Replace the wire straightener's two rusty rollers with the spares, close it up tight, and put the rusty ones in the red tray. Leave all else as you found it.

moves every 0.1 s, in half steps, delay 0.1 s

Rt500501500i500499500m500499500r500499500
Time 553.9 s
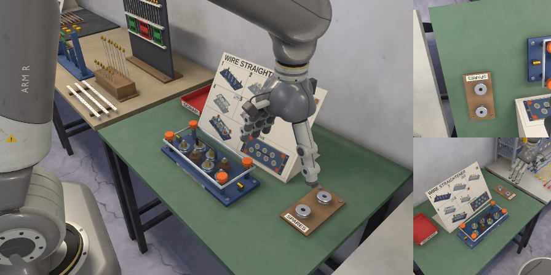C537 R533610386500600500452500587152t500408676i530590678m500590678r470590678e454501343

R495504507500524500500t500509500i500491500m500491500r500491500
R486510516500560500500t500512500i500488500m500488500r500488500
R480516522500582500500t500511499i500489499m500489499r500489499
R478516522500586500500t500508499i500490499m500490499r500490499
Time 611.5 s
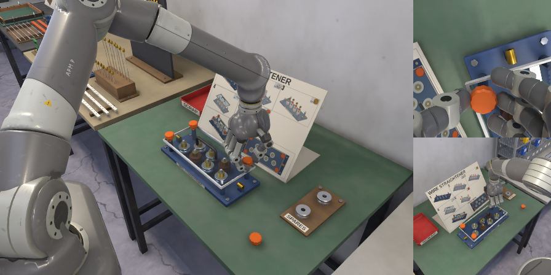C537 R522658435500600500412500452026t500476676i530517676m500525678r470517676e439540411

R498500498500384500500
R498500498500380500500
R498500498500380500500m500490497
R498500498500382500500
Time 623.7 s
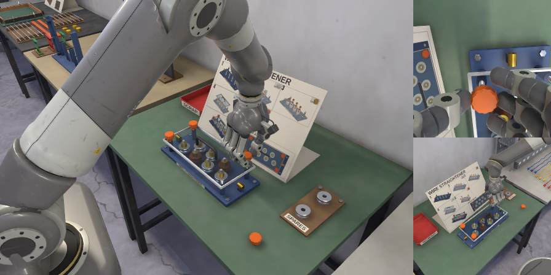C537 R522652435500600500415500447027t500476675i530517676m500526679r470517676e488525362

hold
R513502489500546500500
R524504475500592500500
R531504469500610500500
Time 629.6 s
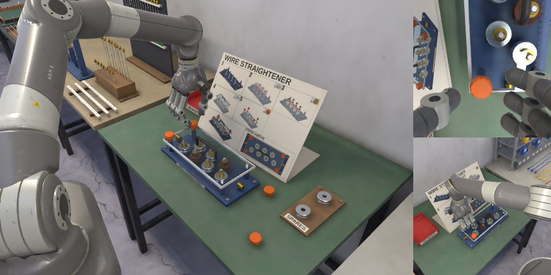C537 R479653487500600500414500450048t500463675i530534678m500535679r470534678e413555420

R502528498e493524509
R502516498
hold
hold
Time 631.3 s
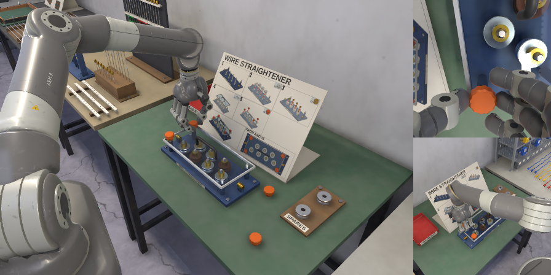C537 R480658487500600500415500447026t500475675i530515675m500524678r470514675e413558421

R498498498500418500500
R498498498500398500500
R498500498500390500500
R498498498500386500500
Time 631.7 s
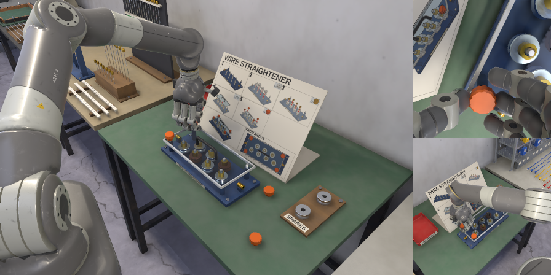C537 R480658487500600500471500404026t500475675i530515675m500524678r470514675e419552418

R500498498500386500500
R500500498500388500500
R500498498500388500500
R500498498500388500500
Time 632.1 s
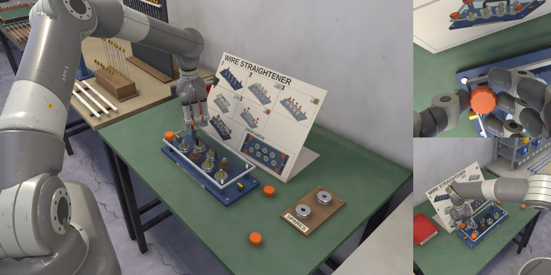C537 R480658487500600500554500416026t500475675i530515675m500525678r470514675e427545416

R500500498500388502500
R500498500500388502500
R500498500500388500500t500512496m500487496r500499500e531484489
R500500500502388500500
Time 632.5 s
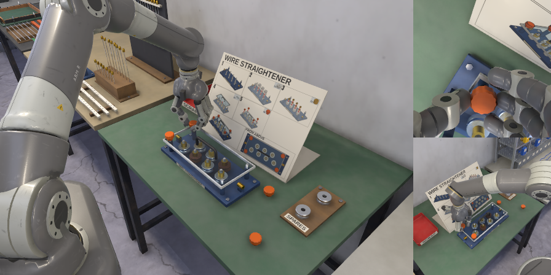C537 R479658487501600500599499486026t500476675i530515675m500525678r470514675e434541413

R500500500500390502500
R502498502500390502500
R500500502500388502500
R500500502500388502500
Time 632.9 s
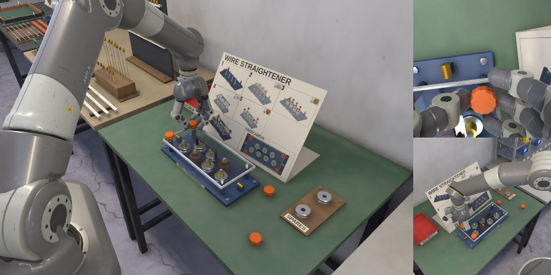C537 R480658486500600500576500565026t500476675i530515675m500525678r470513675e443539410

R500500502500388502500
R498498502500388500500
R498500502500390500500e527500491
R498500504500390502500
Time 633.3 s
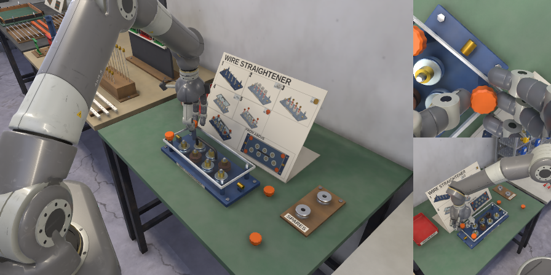C537 R480658486501600500500500600026t500476675i530515675m500525678r470513675e450538407

R496500502500388502500
R496500502500390500500
R496500502500392500500
R496500502498392500500
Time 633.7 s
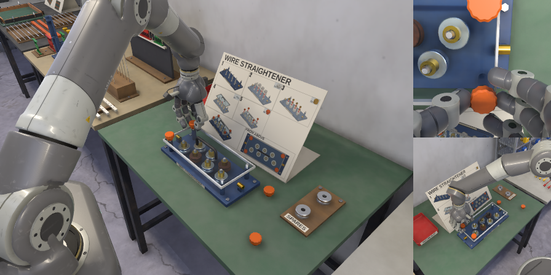C537 R480658487500600501425500567026t500476675i530515675m500525678r470513675e458538404

R494500501498392500500
R494500501500394500500
R494500501500394500500
R494500501500394500500i500499500m500486496
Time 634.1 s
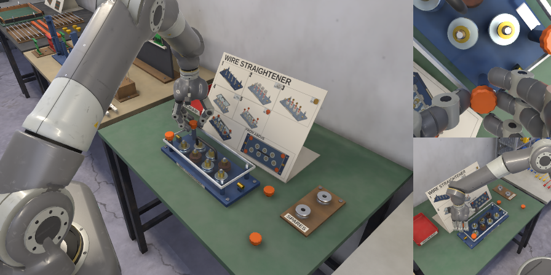C537 R480658487500600501400501491026t500475675i530515675m500525678r470513675e464540402

R496500498498394500500
R496500498498394500500e519508494
R496500498500418502500
R496500498500462502500
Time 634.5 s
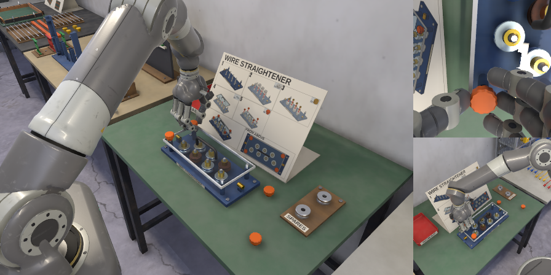C537 R480658487500600500433500426026t500476675i530514675m500525678r470513675e469541401

R496500498500492500500
hold
hold
R496500498500508500500t500507498m500493498
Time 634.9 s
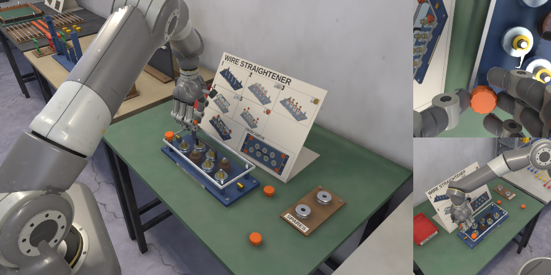C537 R480658487500600500437500423026t500476675i530514675m500525678r470513675e469541401

R496500498500518500500t500501500m500499500
R496500498500542500500t500498500i500502500m500501500r500502500
R498500498500568500500t500497500i500503500m500503500r500503500
R498502498498590500500t500497499i500505500m500504499r500505500
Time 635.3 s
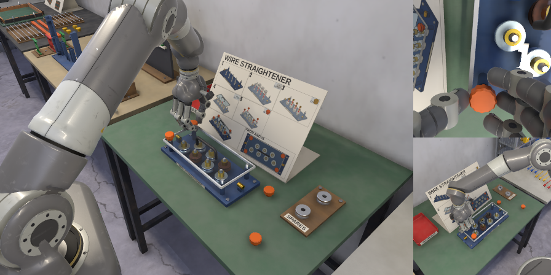C537 R480658487500600501416501445030t500473676i530515675m500526678r470514675e467541401

R500500496498602502500t500494500i500510501m500506500r500512501
R500500498500608500500t500493500i500511502m500503500r500513502
R500500498500608500500t500494500i500510502r500511502
R498500500500606500500t500499500i500507502r500507502
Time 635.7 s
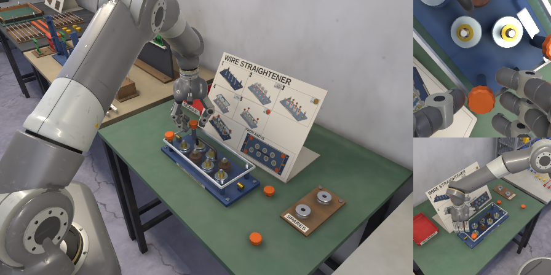C537 R479658487500600500403500523041t500466676i530526677m500531678r470527677e462539403

R502500500500606500500
R502500500500606500500e465494510
R500498498500606500500r500501500
R498498500500606500500i500501500
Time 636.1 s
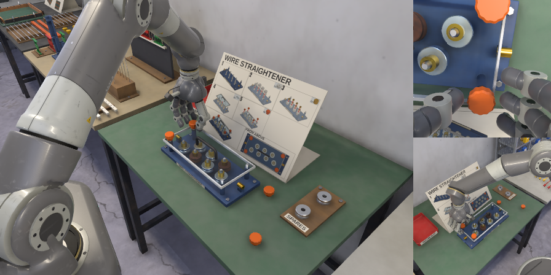C537 R479658487500600500450500586040t500467676i530530678m500531678r470530678e455538406

R500500500500608500500
R502500500500610500500
R500500500500610500500
R500498500500610500500
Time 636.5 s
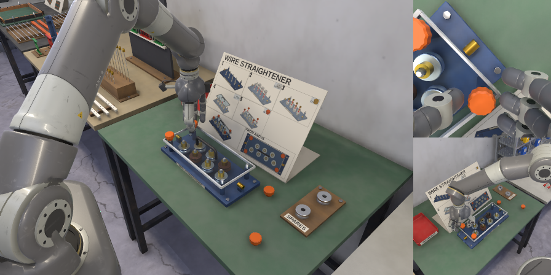C537 R480658487500600500531500595040t500467676i530530678m500531678r470530678e448538408

R500500498500612500500
R500500498500612500500
R500500500500610500500
R500500500500610500500e459512516
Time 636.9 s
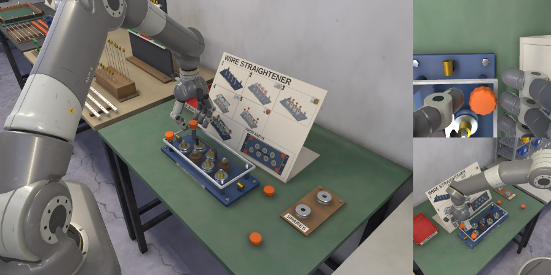C537 R480658487500600500592500539040t500467676i530530678m500531678r470530678e440539411

R500500500500610500500
R500500500500610500500
R500500500500612500500
R500500500500612500500
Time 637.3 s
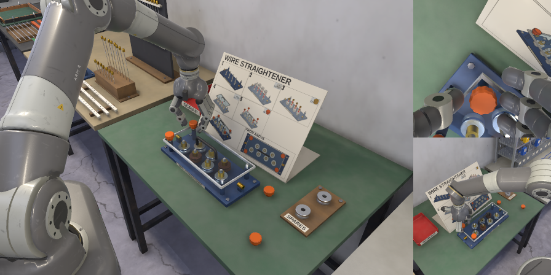C537 R480658487499600500590501456040t500467676i530530678m500531678r470530678e432543414

R500500500500610500500
R500500498500610500500
R500500498498612500500
R500500500498612498500
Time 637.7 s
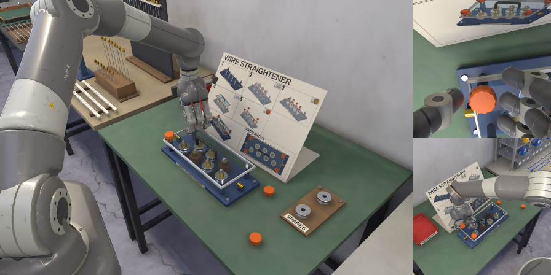C537 R480658487499600500525500403040t500467676i530530678m500531678r470530678e424547416

R500500500500610498500
R500500500500610500500
R502500500500610500500e465536514
R502500500500610500500
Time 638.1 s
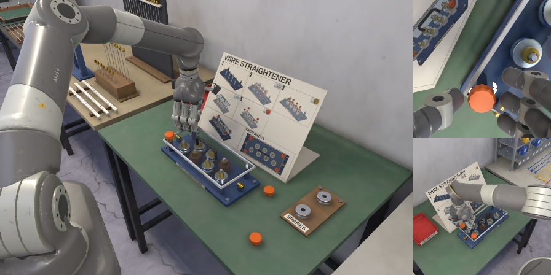C537 R480658487500600500444500417040t500467676i530530678m500531678r470530678e417554419

R498500500500596500500
R500500498500556500500
hold
hold
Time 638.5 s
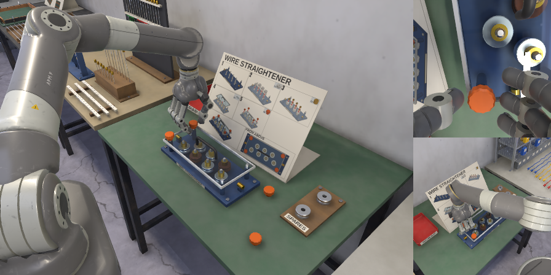C537 R480658487500600500413500451040t500467676i530530678m500531678r470530678e413558421

hold
Rt500505500i500495500m500494500r500494500
Rt500512500i500489500m500488500r500488500
Ri500489500
Rt500503500i500499500m500499500r500499500
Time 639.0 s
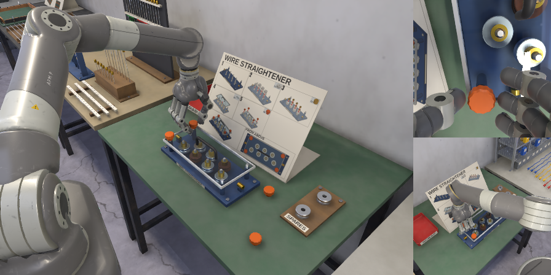C537 R480658487500600500413500451028t500472676i530524678m500524678r470523678e413558421

Rt500505498i500501499m500498498r500501499
Rt500509496i500500499m500495497r500500499
R498500500500488500500t500510496
R498500500500454500500t500511496i500495499m500492498r500495499
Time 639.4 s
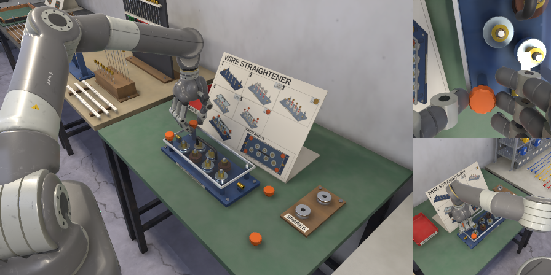C537 R480658487500600500414500450027t500474676i530522677m500525678r470522677e413558421

R498498498500420500500r500496499
R498498498500400500500
R498498498500390500500
R498498498500386500500
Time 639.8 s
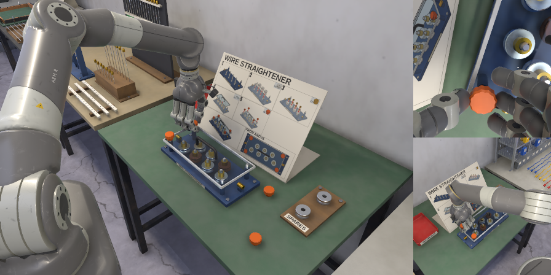C537 R480658487500600500459500409027t500475675i530518676m500525678r470518676e419551418

R500498498500386500500m500491498
R500498498500386500500
R500498498500388500500t500510497
R500498498500388500500
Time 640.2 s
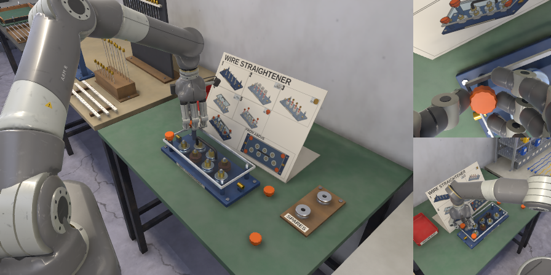C537 R480658487500600500543500410027t500475675i530518676m500525678r470518676e427545416

R500500498500388500500e531482487
R500498498500390502500
R502498500500390502500
R502500500500388502500i500499500m500489497r500499500
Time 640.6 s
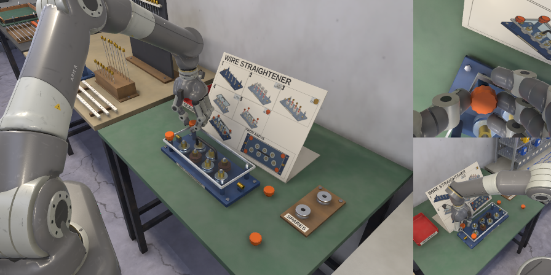C537 R479658487500600500596500473026t500476675i530518676m500526678r470518676e434541413

R502500500500388500500
R500500502500388500500
R500498502500390502500
R500500502500390502500
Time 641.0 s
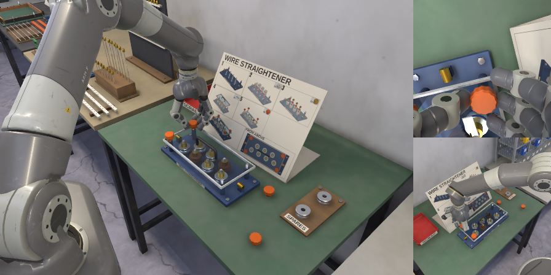C537 R480658486501600500583500555026t500476675i530517676m500526678r470517676e443539410

R500500502500388502500
R500498502500388502500e529496491
R498500502500388502500
R498500502500390500500
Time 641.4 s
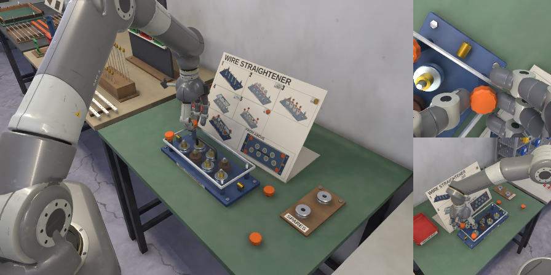C537 R480658486500600500513500599026t500476675i530517676m500525678r470517676e450538407

R498500502500392500500
R496500502500394500500
R496500502500394500500
R496500502498394502500
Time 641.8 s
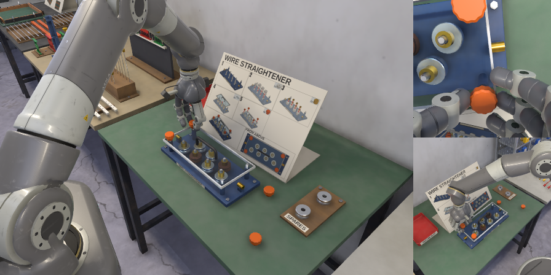C537 R480658487501600501435500576026t500475675i530517676m500525678r470517676e457538405

R496500502498394500500
R494500501500394500500
R494500501500394500500
R496500500498394502500
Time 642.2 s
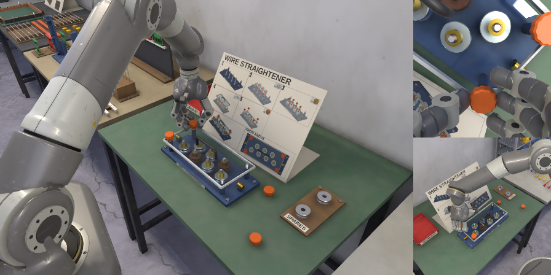C537 R480658487501600500400501505026t500475676i530517676m500525678r470517676e463539402

R496500498498394502500
R496500498500394500500
R496500498500410500500
R496500498500452500500
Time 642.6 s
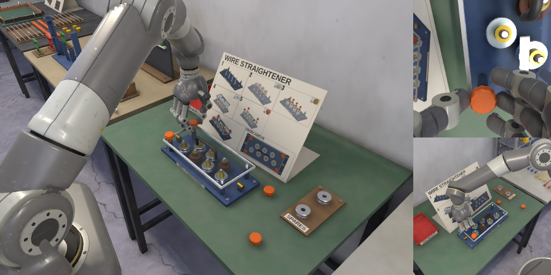C537 R480658487500600500427500432026t500475676i530517676m500525678r470517676e469541401

hold
hold
R496500498500508500500t500509497m500491498
R496500498500518500500t500504499m500496499
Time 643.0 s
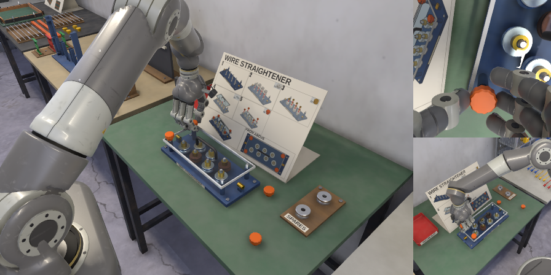C537 R480658487500600500436500423026t500475676i530517676m500525678r470517676e469541400

R496500498500542502500t500499500m500501500
R498500498500568502500t500498500i500502500m500502500r500502500
R498500498500590500500t500497500i500504500m500503500r500504500
R500502498498602500500t500497500i500505500m500504500r500505500e467492511
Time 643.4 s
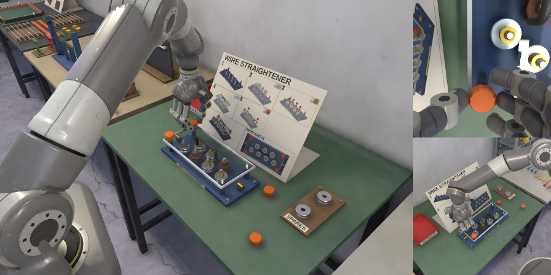C537 R480658487500600501412500453030t500473676i530518676m500526678r470517676e466540401

R500500498498606500500t500494500i500510501m500505500r500510501
R500500500500608500500t500494499i500509501m500503499r500510501
R500500498500608500500t500496499i500507501r500508501
R500500498500606500500t500499500i500504501
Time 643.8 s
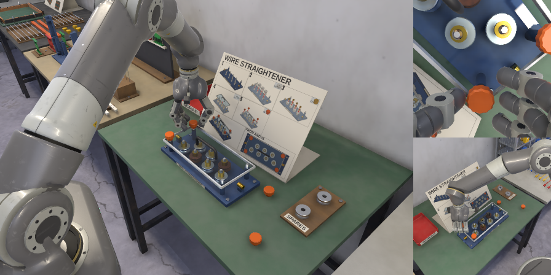C537 R480658487500600500405500532040t500467676i530527677m500531678r470527677e460539404

R500498500500606500500r500502501
R500498500500606500500
R500500500500606500500t500501500i500501500
R500500500500608500500
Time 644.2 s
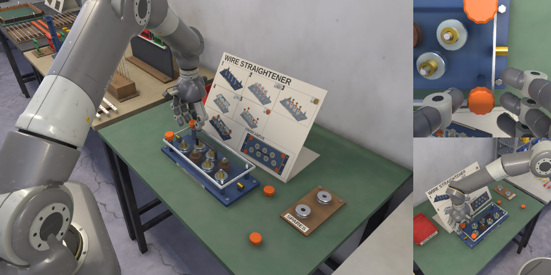C537 R480658487500600500459500591041t500467676i530530678m500531678r470530678e453538406

R500500500500610500500
R500498498500610500500
R500500498500610500500
R500500500500612500500e459506514
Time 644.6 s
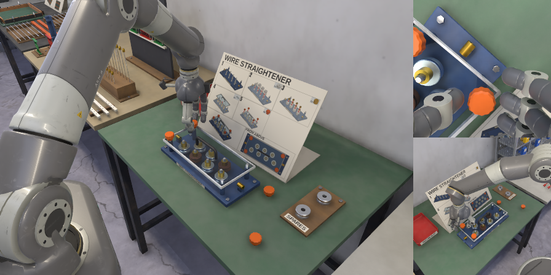C537 R480658487500600500541500591041t500467676i530530678m500531678r470530678e446538408

R500500500500612500500
R500500500500610500500
R502500500500610500500
R500500500500610500500
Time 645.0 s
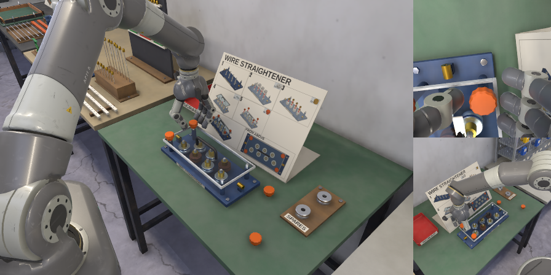C537 R480658487500600500596500529041t500467676i530530678m500531678r470530678e438540411

R498500500500612500500
R500500498500610498500
R502500498500610498500
R500500500500612500500
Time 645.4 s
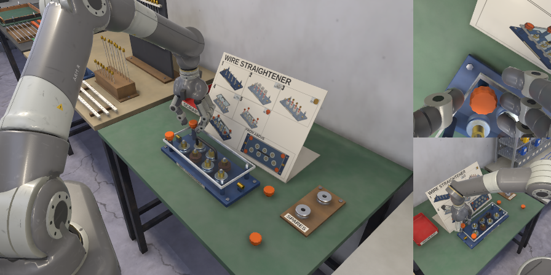C537 R480658487500600500585500447040t500467676i530530678m500531678r470530678e430543414

R500500500500612500500
R500500500500610500500e459528516
R500500500500610500500
R500500500500610500500
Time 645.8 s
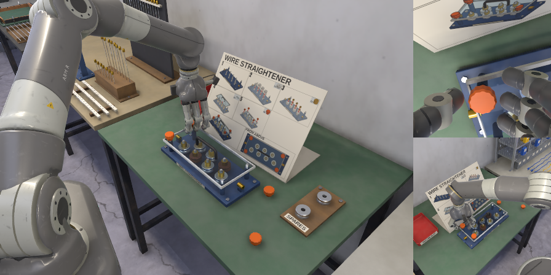C537 R480658487500600500515500401040t500467676i530530678m500531678r470530678e422548417

R502500500500612500500
R500500500500610500500
R500500500500610500500
R500500498500596500500
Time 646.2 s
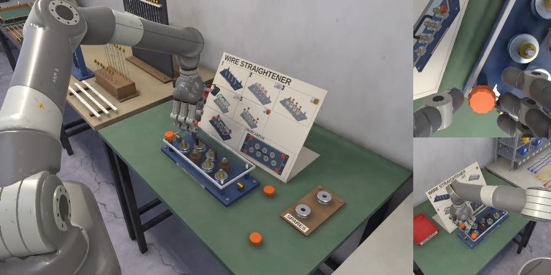C537 R480658487500600500435500424040t500467676i530530678m500531678r470530678e415555420

R500500498500554500500
R500500500500516500500
hold
hold
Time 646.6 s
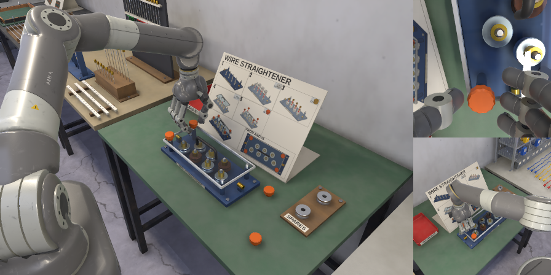C537 R480658487500600500413500451040t500467676i530530678m500531678r470530678e413557420

Rt500506500i500495500m500495500r500494500
Rt500512500i500489500m500489500r500488500
Ri500489500
Rt500501500i500495500m500496500r500495500
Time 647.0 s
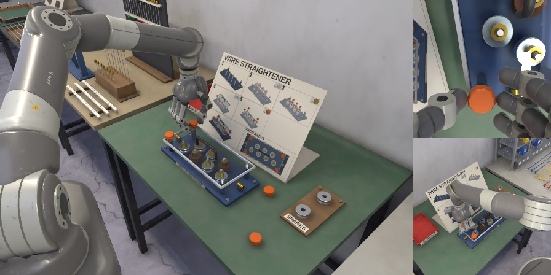C537 R480658487500600500413500451028t500473676i530522678m500525678r470521678e413557420

Rt500502499i500501500m500499500
Rt500506498i500500499m500497499r500499499
Rt500512496i500497498m500495498r500496498
Rt500514496i500495499m500493498r500495498
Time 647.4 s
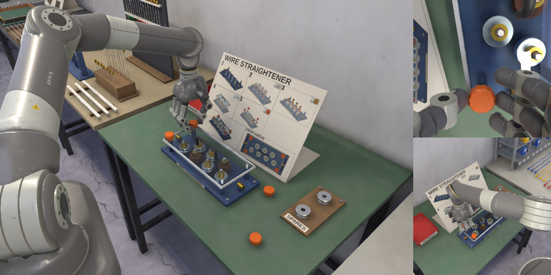C537 R480658487500600500413500451028t500474676i530521677m500525678r470519677e413557420

R500500498500488500500i500496499
R498500498500454500500
R498500498500420500500t500511496m500492498
R498500498500400500500
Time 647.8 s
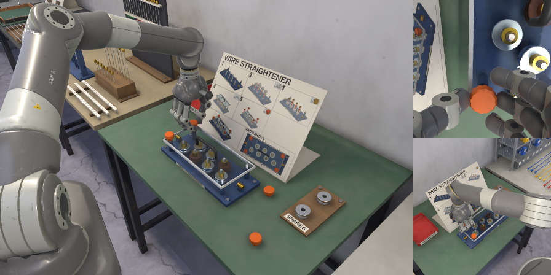C537 R480658487500600500434500425027t500475676i530517676m500525678r470515676e416554419

R500500498500390500500
R500500496500386500500
R500500496500386500500
R500500498500388500500
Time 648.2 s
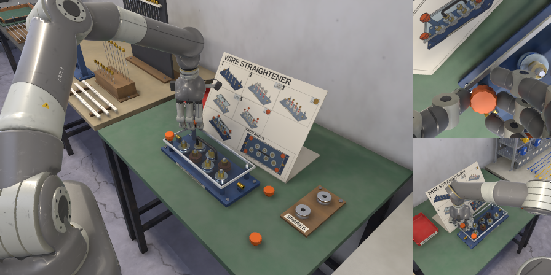C537 R479658487500600500512500401026t500475676i530517676m500525678r470515676e423548417

R502500498500388500500e529478489
R502500498500386500500
R502500498500388500500
R502498500502388500500
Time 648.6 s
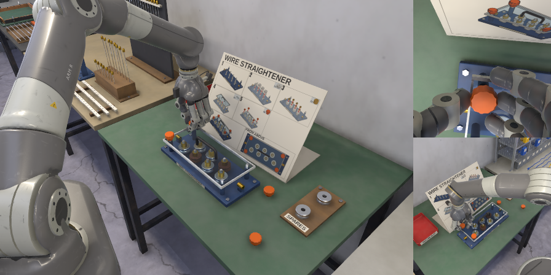C537 R479658487500600499583499444027t500476675i530517676m500526678r470515676e430543414

R502500500500388502500t500510497i500499500m500490497r500499500
R502500500500388502500
R502500502500388500500
R502498502500390500500
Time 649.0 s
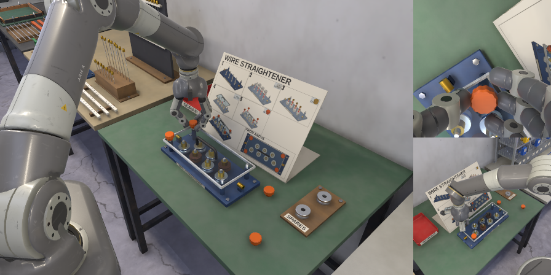C537 R479658486501600500596500526026t500476675i530516676m500526678r470514676e438540411

R500500502500390502500
R500500504500388502500
R500500504500388502500
R498500504500388502500
